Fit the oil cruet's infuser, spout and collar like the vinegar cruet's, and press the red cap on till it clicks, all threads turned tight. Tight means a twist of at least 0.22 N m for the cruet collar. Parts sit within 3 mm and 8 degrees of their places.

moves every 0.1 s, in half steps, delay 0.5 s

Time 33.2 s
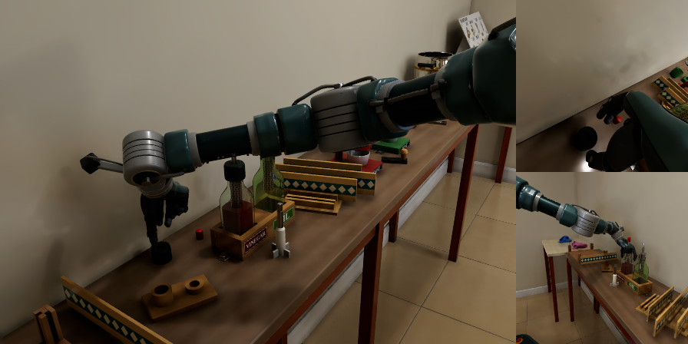C524 R448615441490600501508500600050t515515624i524580625m506580625r490540566l478539560e534552417

R499538503
R501546502
R502544499e486506486
R502530499501502502500e488500492
R500512500
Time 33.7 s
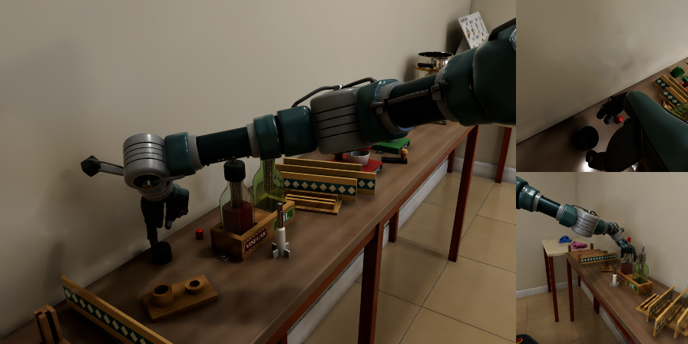C524 R448617441490599501507500600050t515515624i524580625m506580625r490540566l478539560e533553417

hold
hold
hold
R503498497t500505500i500495500m500495500
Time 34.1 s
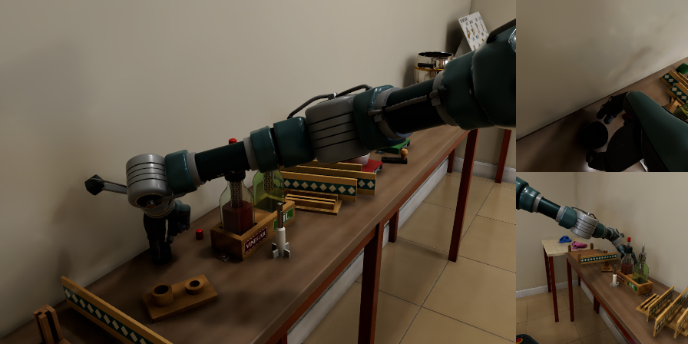C524 R448625442490600501507500600050t515515624i524580625m506580625r490540566l478539560e532555414

hold
Rt500505500i500495500m500495500
Rt500504500i500495500m500495500
Rt500504500i500495500m500495500
Rt500499500i500495500m500495500
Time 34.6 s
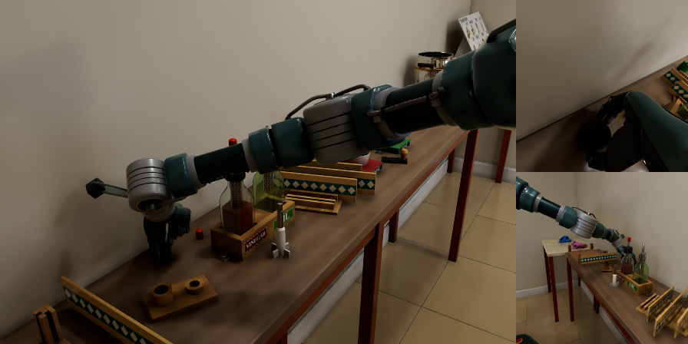C524 R448627442489599501508500600050t515515624i524580625m506580625r490540566l478539560e531555414

Rt500504499i500498499m500498499
Rt501514497i499495499m500496498r500500498l501500498
Rt502524494i499492498m500493497r500500497
Rt502523494i499490498m500491497r500500497l501500497
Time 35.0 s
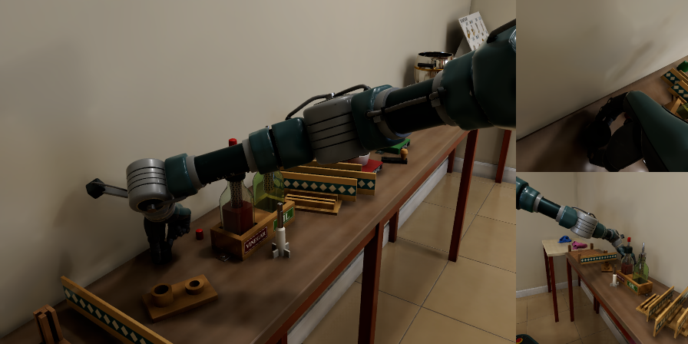C524 R448627442489599501508500600038t515520624i524573626m506573625r490540566l478539560e531555414

Rt502522494i499488497m500489496r500500497
Rt501515497i499491498m500492498r500500497l501500497
Rr500500497
Rr500500497l500500498
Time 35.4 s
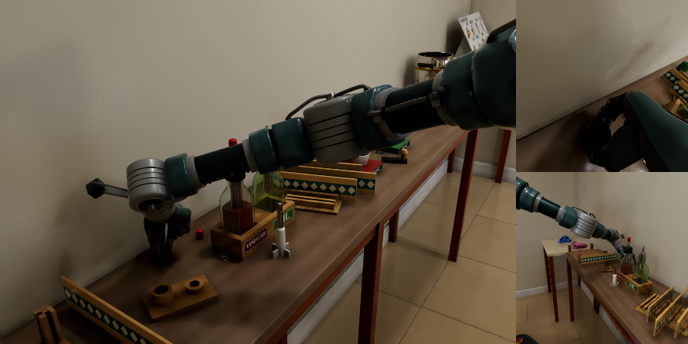C524 R448627442489599501508500600036t515521624i524572625m506571625r490540565l479539559e531555414

Rr500501497l500500498
R502490499
R504480499r500501498l500501498
R507458502
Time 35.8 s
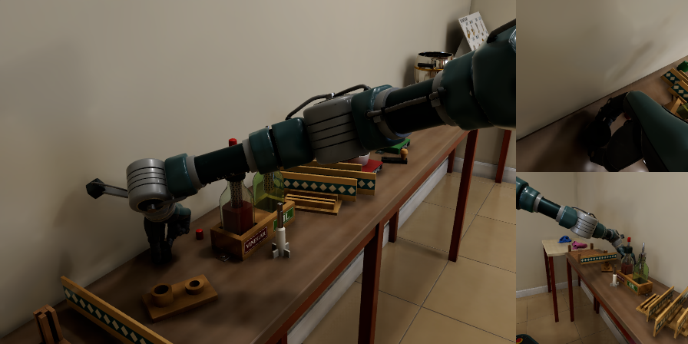C524 R448627442489599501508500600035t515522624i524572625m506571625r490540561l479539555e531555414

R512434504500498500500
R520412512500494500500r499501499l500501499
R532400517500492500500
R542398525500488500500t501517496r500501499l500501499
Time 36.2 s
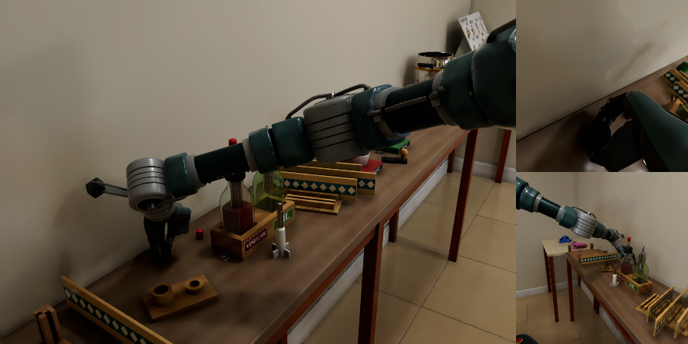C524 R448626442489599501508500600035t515521624i524571625m506571625r490540558l479539553e531555414

R547398527500484500500r500502499
R548402529500482500500t501519495i499490498m500491497
R548402531500482500500t501516497i499492499m500493498
R551404532500480500500
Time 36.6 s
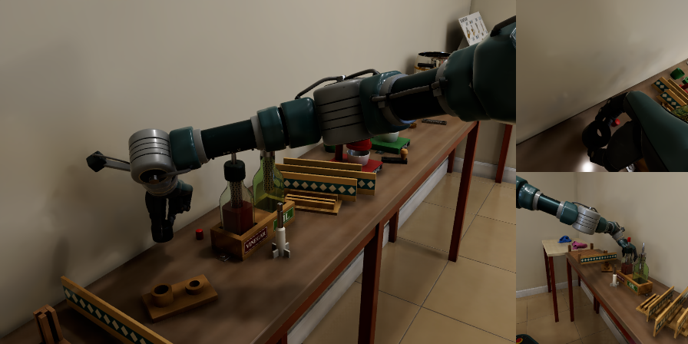C524 R450612444489599501506500600035t515521624i524571625m506571625r490541557l478541552e535550420

R556408534500478500500
R561412536500476500500
R567418541500474500500
R576430546500472500500
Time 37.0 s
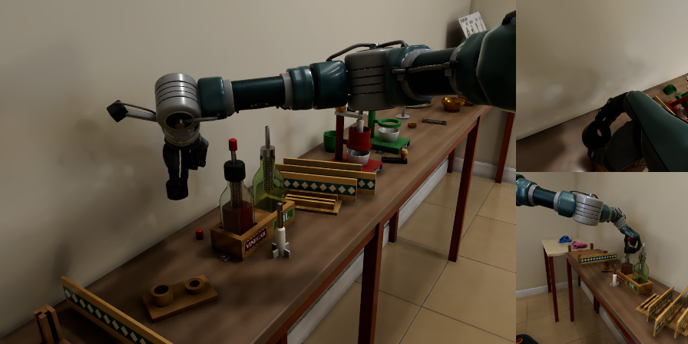C524 R459592450489599500495500600035t515522624i524571625m506571625r490543556l478542551e548540430

R582444552500468500500
R587456554500466500500
R591468557500466500500
R588484556500468500500
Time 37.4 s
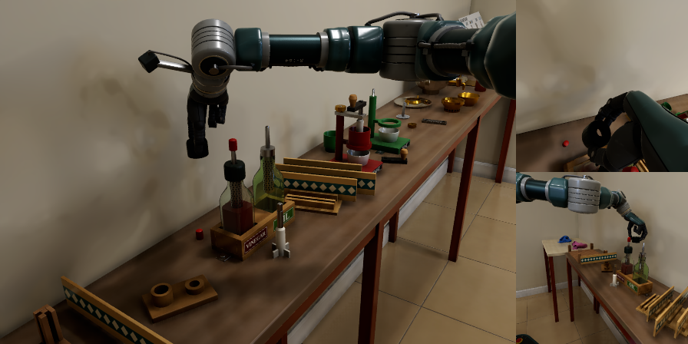C524 R471573457490599498479499598035t515522624i524572626m506571625r490543556l478542551e562530436

R580500553500474500500t502518496i498490498m500491498
R563512540500482500500t502520495i498489497m500490497
R541518523500490500500t502523494i498488497m500489496
R521516509i499488497
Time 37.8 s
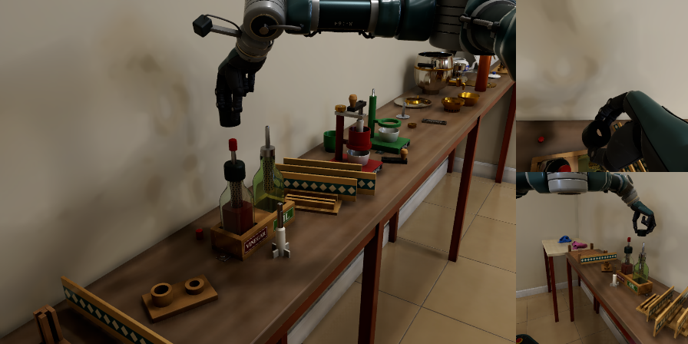C524 R487562468490599496458500591035t515522624i524572626m506571625r490543556l478542551e583519439

R507508502500498500500t501516497i499492498m500493498
hold
hold
R501498497
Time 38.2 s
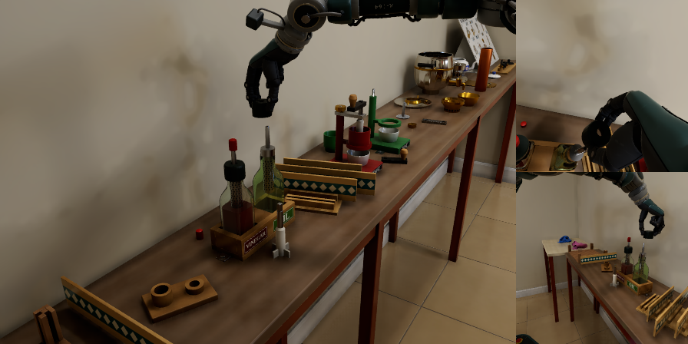C524 R502563478492599494443500582034t515522624i524571625m506570625r490543556l478542551e599509436

R500500496
R500506489
R499516481498500501500
R501524476496500501500
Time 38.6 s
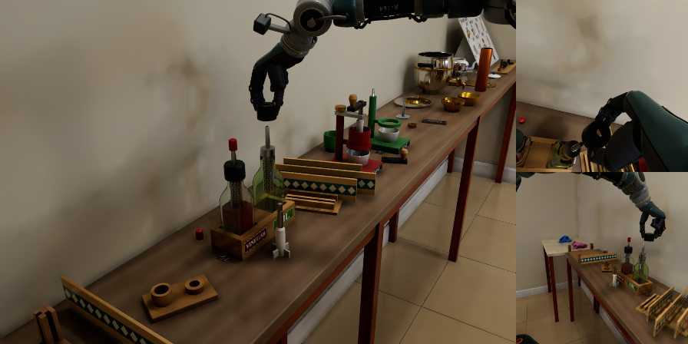C524 R503565479492599494442500581035t515521624i524571625m506570625r490543556l478542551e601508435

R501530476
R501532485
R501534491
R500532496
R501534497
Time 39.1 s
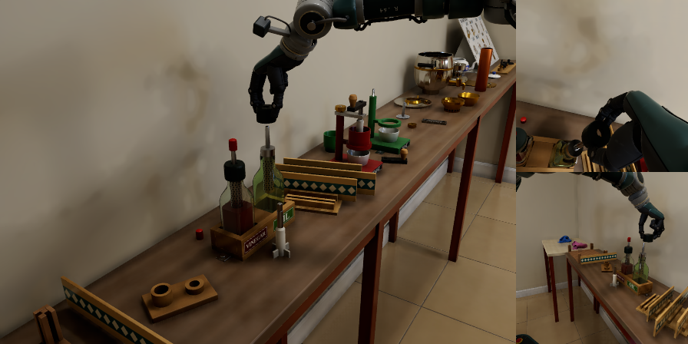C524 R503566478491599494442500582035t515521624i524571625m506570625r490543556l478542551e601508435

R501538497
R501536497
R501528497
R501520497
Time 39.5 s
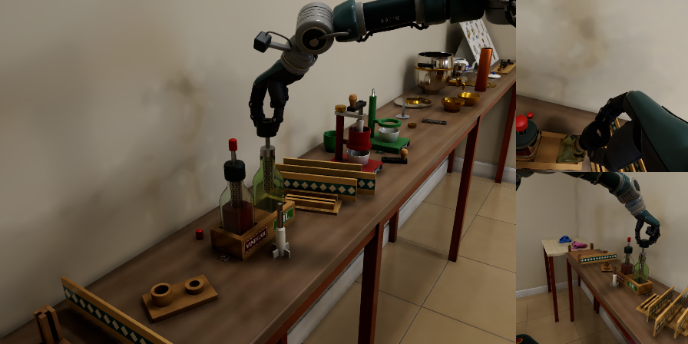C524 R503573475491599492442501581035t515521624i524571625m506570625r490543556l478542551e600508435

R501516497
R501510497
Rt501518496m499493498
R501506497t501520495i499490498m499492497
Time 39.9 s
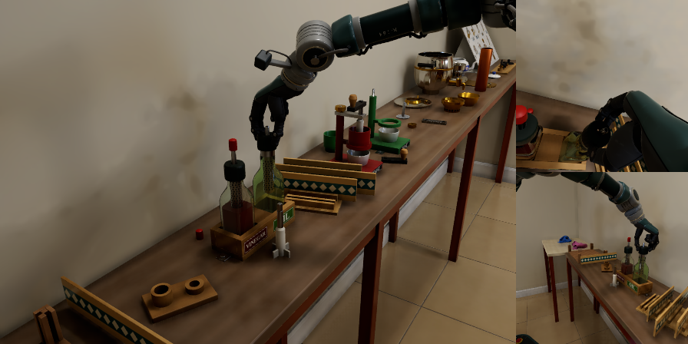C524 R503581475491599492442501581035t515521624i524571625m506570625r490543556l478542551e599509436

Rt501522495i499489498m500491497
R501506497t501523494i499488497m500490496
R501504497m500490497
R501498497t501522494
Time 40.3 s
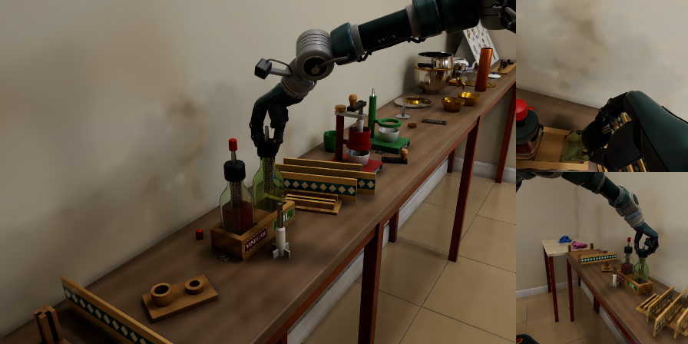C524 R503584475491599492442501581035t516521624i524571625m506570625r490543556l478542551e598509436

R501496497
R502496495
R502498495t500515496i499492498m500493498
R502502495
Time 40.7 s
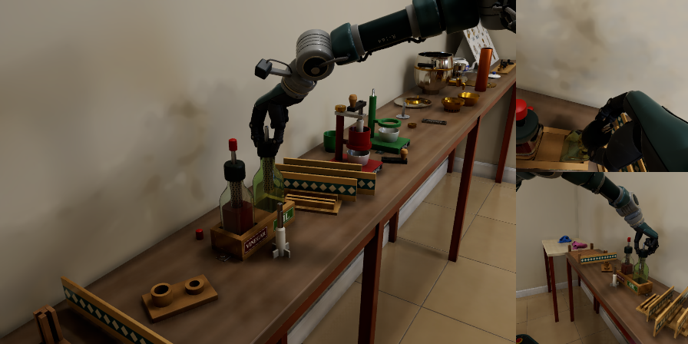C524 R503584475491599492442501581034t516522624i524572625m506571625r490543556l478542551e598509436

R500504496
R501504497t501516497
R501502497
hold
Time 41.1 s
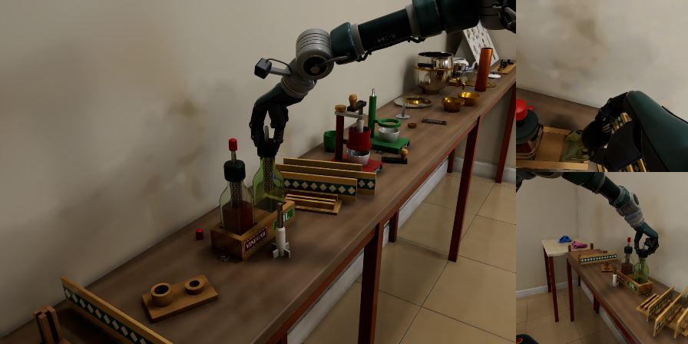C524 R503583475491599492442501581034t515522624i524571625m506571625r490543556l478542551e598509436

Rt501519496i499492499m500493498
Rt502521495i499490498m500492497
Rt502523494i498489498m500490497
R501502497500520500500t502527492i498487497m500488496
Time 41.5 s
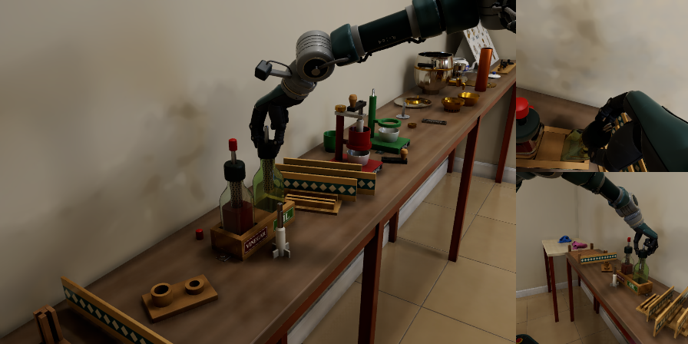C524 R503584474491599492442501581035t515521624i524571625m506570625r490543556l478542551e598509436

R503502497499554498500t503528491
R502502495499582498500i498486496
R502502493499602498500
R502502493500614500500t503528492
R500502494500620500500
R499502492499622498500
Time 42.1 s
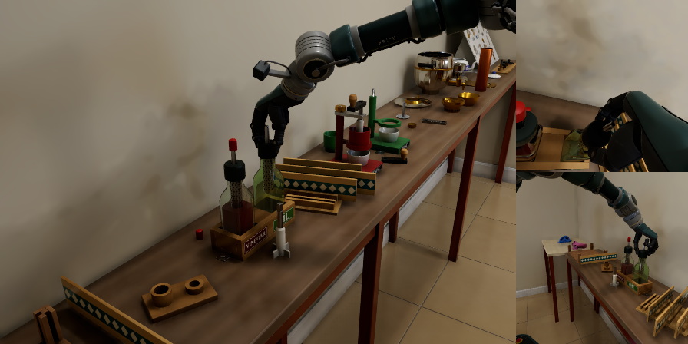C524 R503584474490599493450501586034t515522624i524571625m506570625r490543556l478542551e598509436

R501502491497622499500e391560495
R501502491497620499500e390548487
R499500492499604496500e405536481
R499502492499588496500e416516481
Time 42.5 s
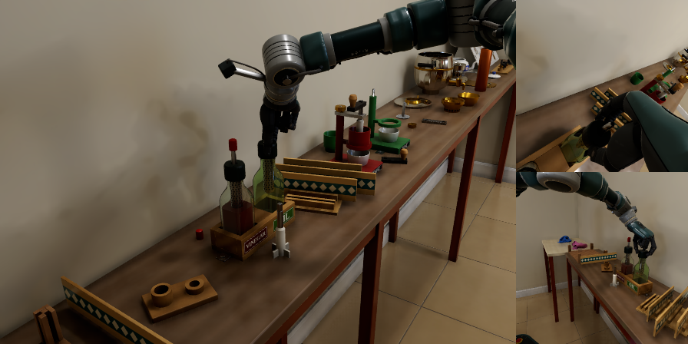C524 R503584474487599501519501598034t515522624i524571625m506570625r490543556l478542551e588516438

R500502494497576499500e430486484
R500502494498582501500
R498500494500592500500
R498500494499586498500
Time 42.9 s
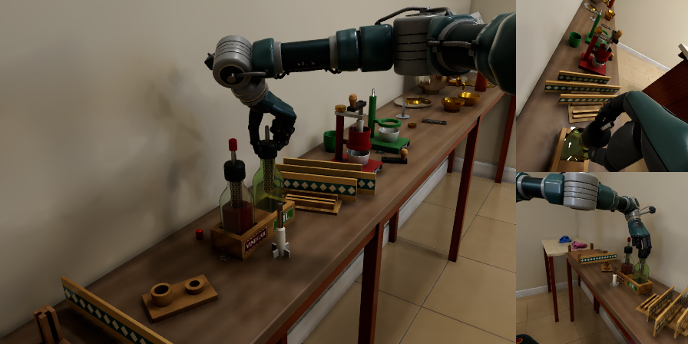C524 R503585474492599510585502552034t515522624i524571625m506570625r490543556l478542551e568528437

R499498496500552500500
hold
hold
Rt503525493i498488497m499490497
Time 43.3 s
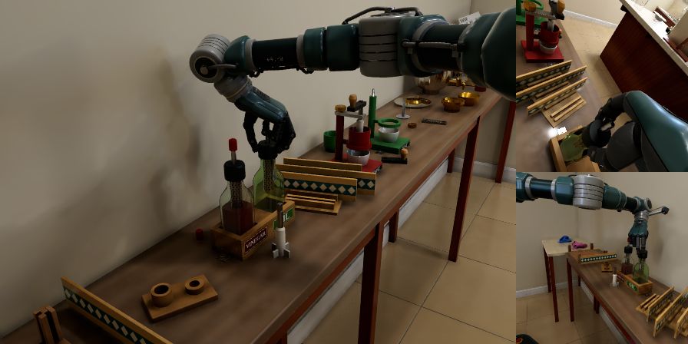C524 R503585474499599512600501497034t515522624i524571625m506570625r490543556l478542551e553527434

R503498497500502500500t501510498i499495499m500496499
Rt500499500i500501500m501500500
Rt500499500m500501500
Rt500499500i500502500m500502500
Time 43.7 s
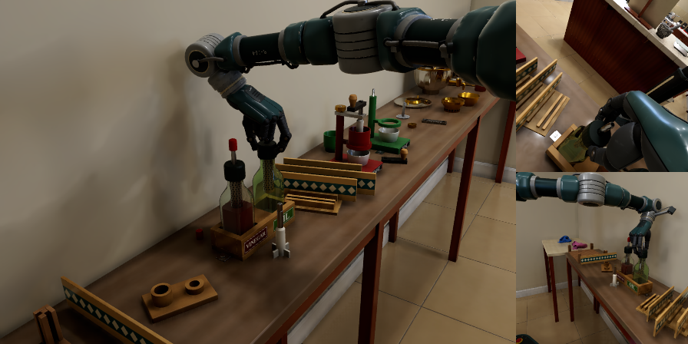C524 R503585474503599512594501467034t515522624i524571625m506570625r490543556l478542551e543524430

Rt500499500i500502500m500502500
Rt500496500i500504500m500504500
Rt500493500i500506500m500506500r500499502l500499501
Rt500495500i500504500m500506500r500498506l501498505
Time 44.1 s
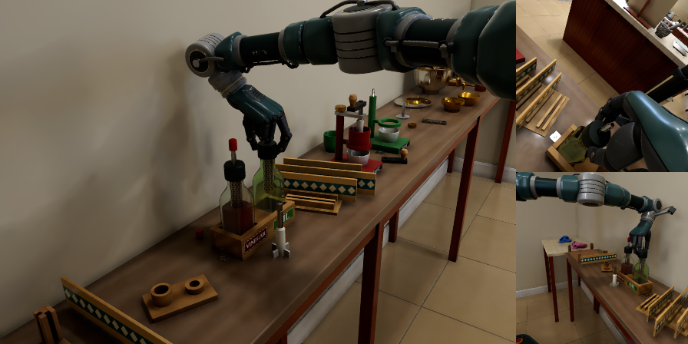C524 R503585474503599511594501466037t515520624i524572625m507571625r490543556l478542551e543524430

Rt500498500r500499504l500499504
Rt500501500i500501500r500499506l500499503
R506498498498498511500r500499505l501498503
R508498499497498525500l501499503
R513496499496498534500
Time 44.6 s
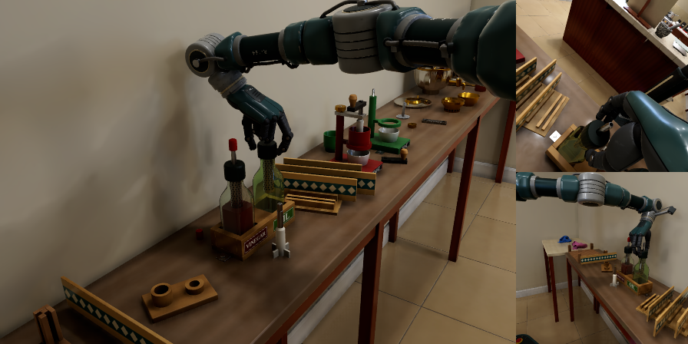C524 R503585474503599511594501466048t515514624i524578625m506577625r490542557l478541552e543524430

R510496498496496534500r500500501l500500501
R506498500494462524500l500500501
R503498501497418510500l500500501
R501498502501390502500
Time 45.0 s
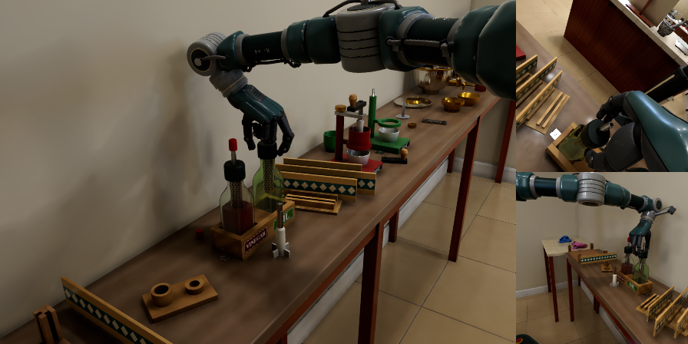C524 R503585474498599511594505467050t515514624i524579625m507579625r490540564l479538557e544523431

R501498504500384500500
R501498504500384500500
R501498504501384502500
R498498501503382501500
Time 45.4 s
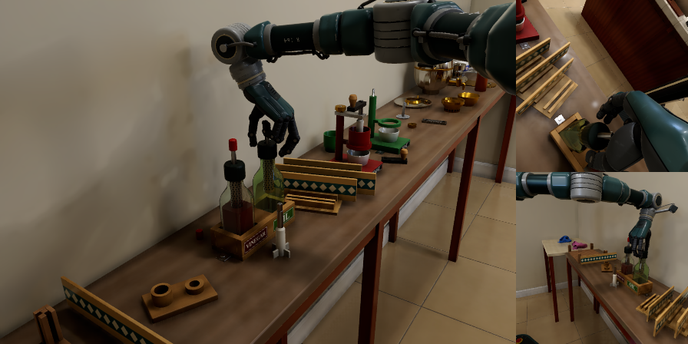C524 R504585474478597504596522483050t515514624i524579625m507579625r490540566l479538559e559522436

R498498501503382501500
R496498500502384499500
R497500499500384500500
R497500497500382500500
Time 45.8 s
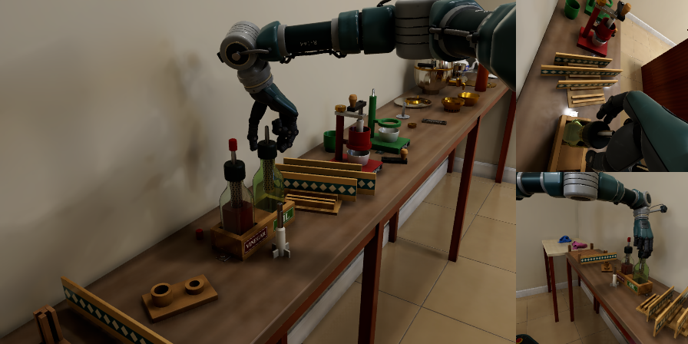C524 R503585475482597486578523558050t515514624i524579625m507579625r490540566l478539559e568521438

R497498497501382502500
R496498495501386502500
R498498494501392502500t500501500
R498498494501420502500t500505500i500495500m500496500
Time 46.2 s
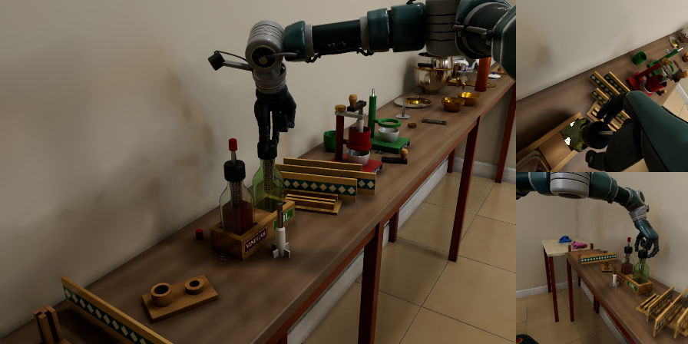C524 R503585475498597478510522597050t515514624i524579625m507579625r490540566l478539559e580520439

R501498497501460502500
Rt500505500i500495500m500495500
Rt500504500i500496500m500496500
Rt500499500i500496500m500496500
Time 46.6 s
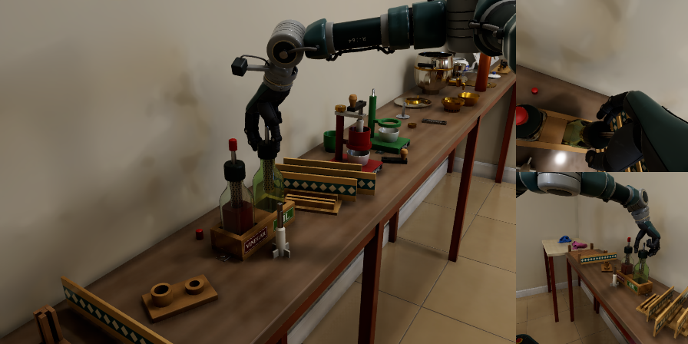C524 R503585475515597483437523574050t515514624i524579625m507579625r490540566l478539559e589519438

Ri500496500m500496500
Rt500506499i499499500m500498500
Rt501519496i499495499m500495498r500500498l501501499
Rt502529493i498490498m499490497r500500497l501501497
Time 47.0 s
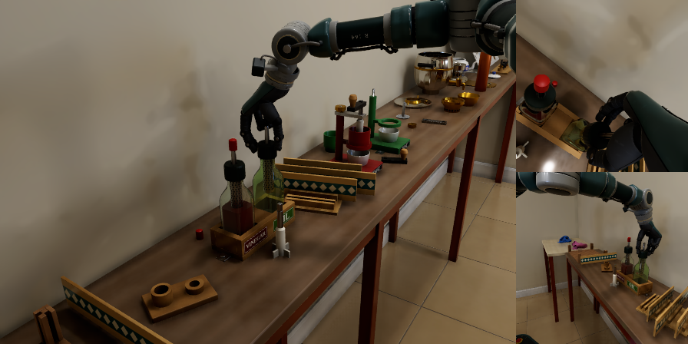C524 R502585475519597488419522554040t516519624i524574625m507575625r490540566l478539559e590519438

Rt502528492i498487497m499487496
R504498499500526500500t502528492i498485496m499485495r500500497l501500498
R504498500499568498500r500500497l500500498
R506498500499600498500l500500498
R506498500499614498500r500500497l500500498
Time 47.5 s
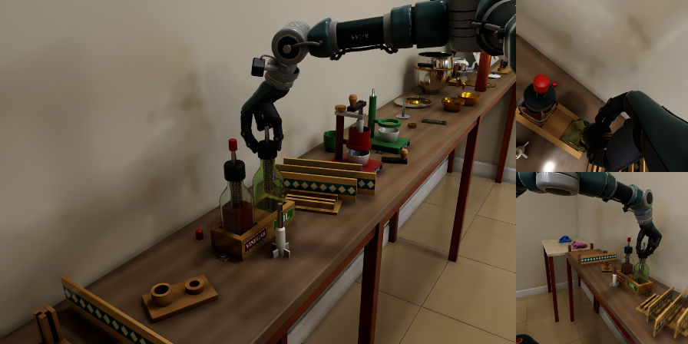C524 R502585475518597488419522554037t515520624i524572625m507573625r490540565l479539559e590519438

R508498499500620500500
R507498497500622500500r500501497l500501498
R507498495498622501500e441506503
R506498493497622499500
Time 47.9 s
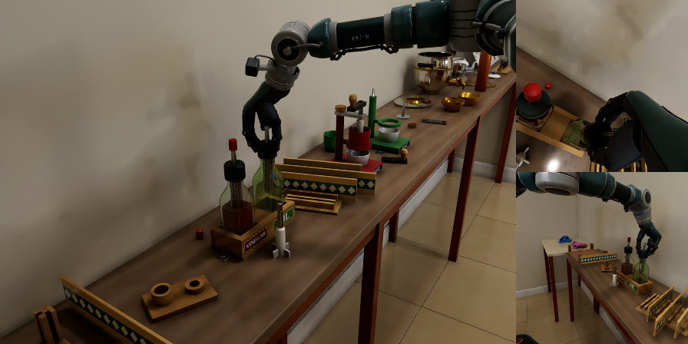C524 R503585475516597484432522570035t515522624i524571625m505572625r490540562l479539555e590519438

R506500493497620499500r499501498l500501499
R505500492497620499500
R505498492498620501500
R503498490498620501500
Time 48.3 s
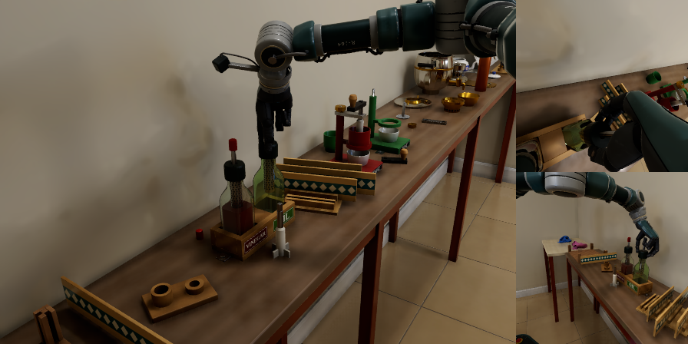C524 R503585475499598478505522597035t515522624i524571625m505572625r490541559l479540553e583520439

R503498490497620499500
R500498489497620499500e447490490
R501498491500620500500e456484491
R497498493500622500500e466492490
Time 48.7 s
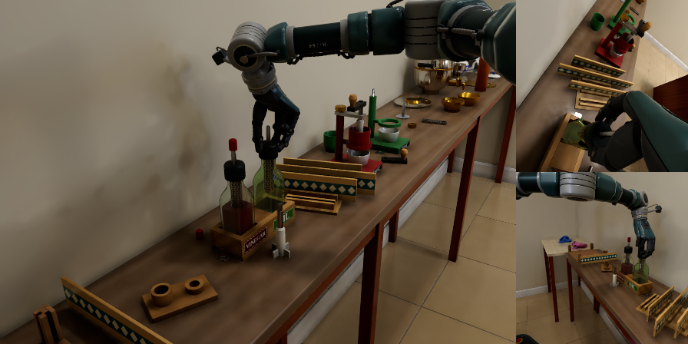C524 R503585475482597486576522561035t515522624i524571625m505572625r490542556l478541551e571522438

R499500492498622501500e479502495
R500498494500620500500
R498498494500620500500
R496500495500620500500
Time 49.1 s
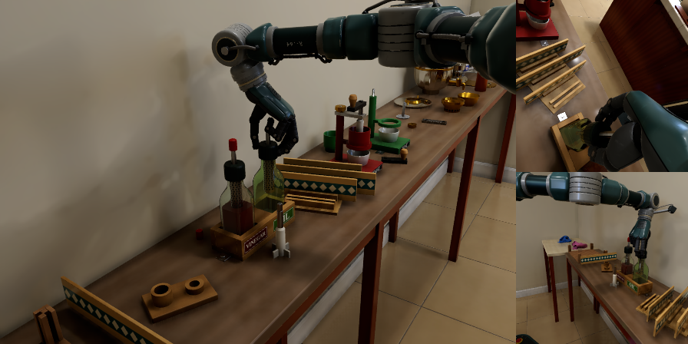C524 R504585474478598503596522484035t515522624i524571625m505572625r490542556l478541551e560523436

R499498496500620500500
R499498498500620500500
R498498501498620501500
R498498501498620501500
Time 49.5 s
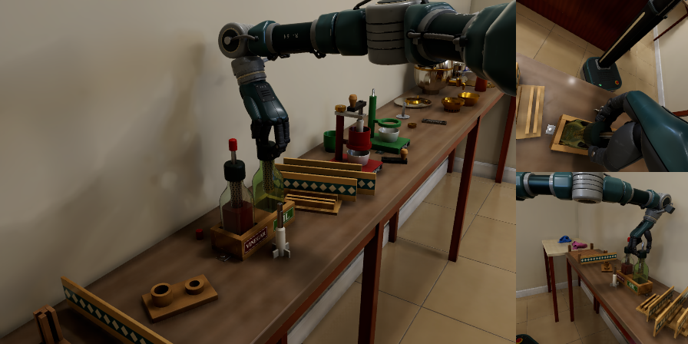C524 R503585474489598519551522417034t515522624i524571625m505572625r490542556l478541551e556522435

R498498501500620500500
R499498503500620500500
R501498502500618500500
R501498502500612500500
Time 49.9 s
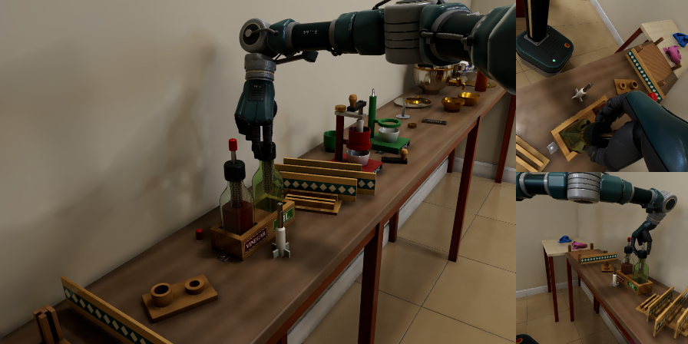C524 R503585474507597522471523407034t514522624i524571625m505572625r490542556l478541551e565523437

R501498502500598500500
R502498499500562500500
hold
R501498497
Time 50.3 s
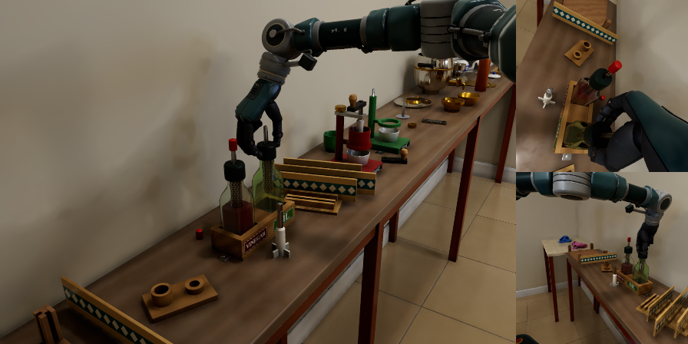C524 R502585474521597509411523460035t514522624i524571625m505572625r490542556l478541551e580521439

hold
Rt503520495i499490498m501490497r500501500
Rt501506499i500497499m500497499
Rt500499500i500501500m500501500r500499500
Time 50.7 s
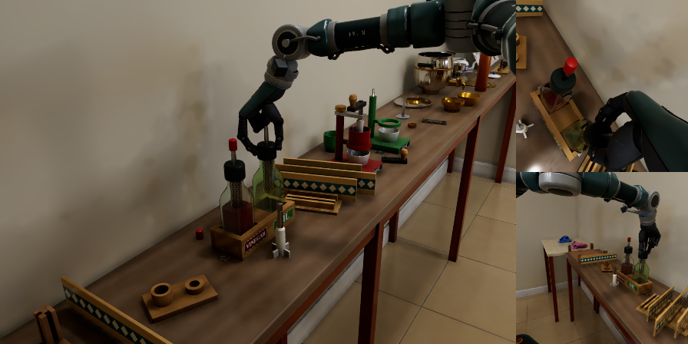C524 R502585474522598495405522522035t514522624i524571625m505572625r490542556l478541551e588519438

Rt500499500i500501500m499501500r500499500
Rt500499500i500502500m500502500
Rt500499500i500503500m500502500
Rt500494500i500506500m500506500r500500502l500499501
Rm500505500r500499504
Rm501503500l501498505
